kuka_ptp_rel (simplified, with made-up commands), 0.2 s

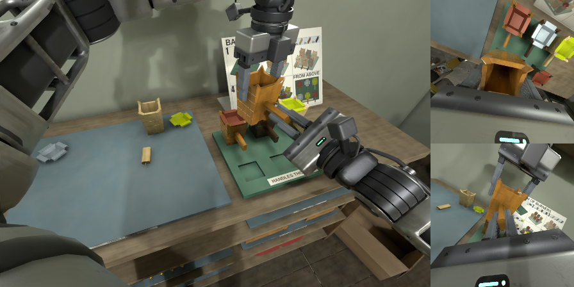R joints 43 32 -62 117 15 -21 -1, 465 65 1095, 55 83 -1, 65 -42 63, 13. L joints 105 27 -93 79 -78 97 -71, 505 127 1116, 0 1 -100, 83 -55 0, 71. Torso joints 463. Base. Head 26 45. Camera 113 36 1339, 63 32 -71, 45 -90 0

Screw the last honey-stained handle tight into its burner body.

R: PTP_REL {A1 -4.94, A2 -2.70, A3 5.62, A4 -0.20, A5 8.74, A6 -1.56, A7 12.67}
R: GRIP(0.0)
L: GRIP(61.1)
